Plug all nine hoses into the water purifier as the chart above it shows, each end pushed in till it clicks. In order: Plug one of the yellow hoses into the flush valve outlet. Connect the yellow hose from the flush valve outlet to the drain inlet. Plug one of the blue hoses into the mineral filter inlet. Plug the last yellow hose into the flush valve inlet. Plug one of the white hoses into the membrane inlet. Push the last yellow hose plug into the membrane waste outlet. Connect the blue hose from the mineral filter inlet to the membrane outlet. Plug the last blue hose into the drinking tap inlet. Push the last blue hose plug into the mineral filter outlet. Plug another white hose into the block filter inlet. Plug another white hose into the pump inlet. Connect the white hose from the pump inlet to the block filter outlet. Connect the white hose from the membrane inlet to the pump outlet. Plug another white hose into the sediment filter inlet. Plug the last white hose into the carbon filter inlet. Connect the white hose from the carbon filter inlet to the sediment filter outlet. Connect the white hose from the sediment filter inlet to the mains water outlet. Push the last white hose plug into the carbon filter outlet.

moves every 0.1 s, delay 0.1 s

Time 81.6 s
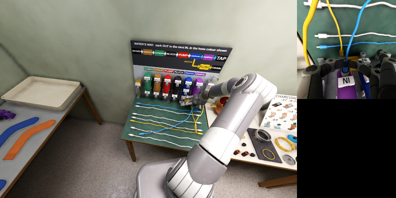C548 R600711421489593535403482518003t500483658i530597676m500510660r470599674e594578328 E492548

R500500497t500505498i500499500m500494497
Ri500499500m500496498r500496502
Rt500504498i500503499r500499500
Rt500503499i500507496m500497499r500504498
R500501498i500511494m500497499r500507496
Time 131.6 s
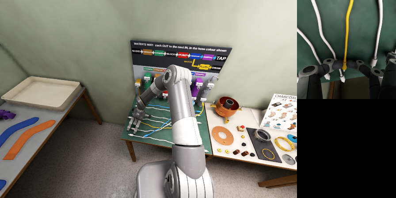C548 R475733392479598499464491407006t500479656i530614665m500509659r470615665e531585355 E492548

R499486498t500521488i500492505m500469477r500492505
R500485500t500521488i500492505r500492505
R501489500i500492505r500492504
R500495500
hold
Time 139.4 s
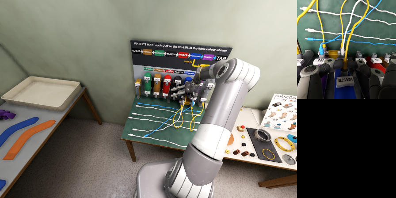C548 R579689426485597519402483511008t500480658i530625657m500512661r470626656e575565333 E492548

R499506493510507499500t500492500m500510499
R500503495507504499500m500510499
Rt500498500i500499501
Rt500503500m500502500r500499501
R500500500m500499500
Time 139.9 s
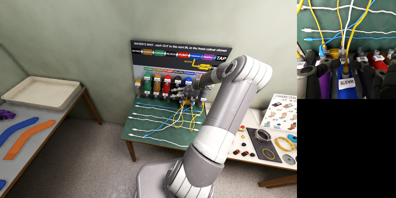C548 R579691424489593534403483517026t500473658i530625656m500522660r470626656e576560328 E492548

Rt500507500m500496500
Rm500495500
Rm500495500
Rt500503500m500495500
Rt500503500m500495500
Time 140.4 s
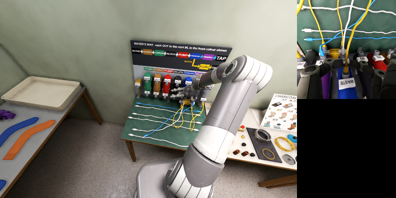C548 R579691424489594534403483517014t500480658i530624657m500518660r470625657e576560328 E492548

Rt500503500m500496500
Rt500504500m500499500
Rt500503498m500494497r500499501
Rt500509494i500496503m500482489r500496503
Rt500514490i500493506m500473482r500492507
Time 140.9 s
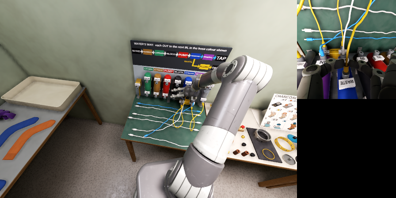C548 R579691424489594534403483517008t500483658i530624657m500514660r470624658e576560328 E492548

Rt500514491i500493506m500476485r500493506
R501498503t500511494i500492506m500482489r500492506
R501498505t500510495i500492506m500484491r500492506
R501497508t500508496i500492506m500486493r500492505
R502497511t500507497i500492505m500488494r500492505
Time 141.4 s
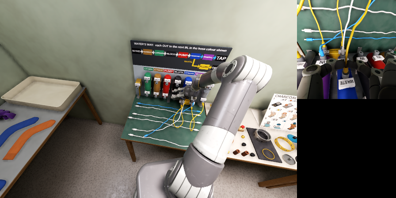C548 R579691424489594533403482517001t500485656i530613667m500510658r470612667e576560328 E492548

R502498513t500506497i500492505m500490495r500493505
R502498514t500505498m500491496r500492504
R502497516i500494503m500493497r500496502
R503496518501500500500t500504499r500499500
R503496518i500496502m500494498r500497501
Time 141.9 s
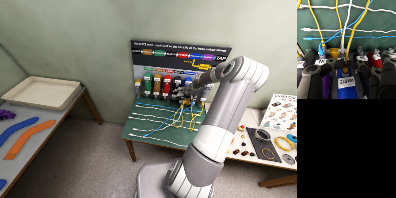C548 R579690427489594533403482518003t500484657i530602673m500510659r470602673e576562331 E492548

R503497517i500495502m500493498r500496502
R502498510t500505498m500492497r500495502
R502499502i500496502r500496502
R501499499i500497501r500496501
R501500497m500493497
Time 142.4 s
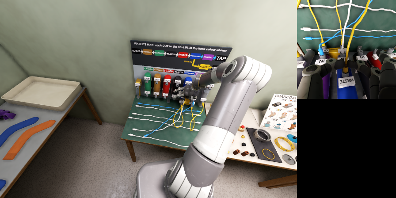C548 R579690425489593534403482518003t500484657i530596676m500510659r470597676e576561328 E492548

R500500498t500504498
R500500498t500503499m500495498
Ri500503499r500502499
Rt500502499i500506497m500496498r500506498
Rt500502499i500509496m500497498r500509496
Ri500511494m500497499r500511495
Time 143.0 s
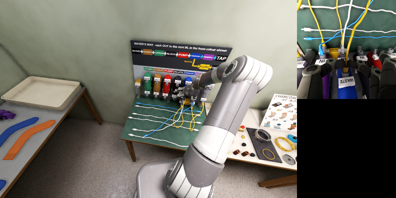C548 R579690425489593534403482517004t500484658i530598675m500511660r470598674e576560328 E492548

Rt500501500i500510495m500497499r500509495
Rt500499500i500510494m500501500r500510494
Rt500495500i500514491m500507499r500513490
Rt500492501i500514489m500510500r500515489
Rt500492500i500511491m500509500r500512491
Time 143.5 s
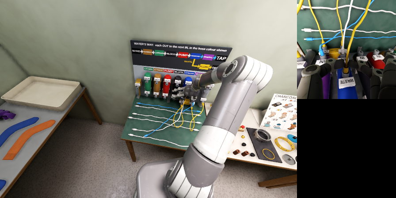C548 R579690424489594534403482517010t500482658i530616664m500515660r470615664e576560328 E492548

Rt500495500
Ri500503497
hold
R500498499r500501499
R500489493500499500500
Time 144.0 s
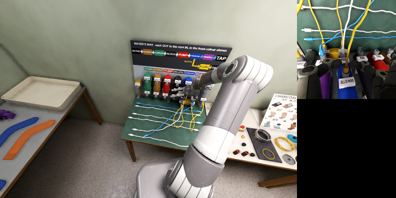C548 R579690424489593534403482517023t500475658i530624657m500522660r470624658e576560327 E492548

R499480487500496500500
R494478485499490500500r500502498
R490483485499485500500
R485489485499482499500
R482494484498482499500
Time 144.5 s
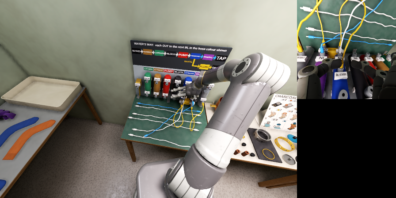C548 R576681417484594531401483501024t500475658i530624657m500522660r470623659e578554320 E492548

R479497484498482500500
R477500484498482500500e500497496
R476503483499482500500
R474505483499482499500
R474508483499483499500
